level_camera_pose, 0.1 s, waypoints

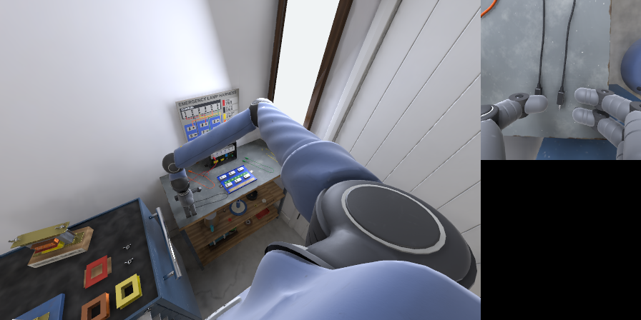R -287 810 504, -6 99 12, 41 13 -90, 34, tips 0 -29 159, 15 28 160, -15 28 160. Base. Head -41 41. Camera 1641, 0 66 75, 100 0 0
R428703376494599512541513410034t500500500i500500500m500500500 B500500500 E500500

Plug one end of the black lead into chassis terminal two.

R428704377494599512541513410028t500505500i500495500m500495500 E504500
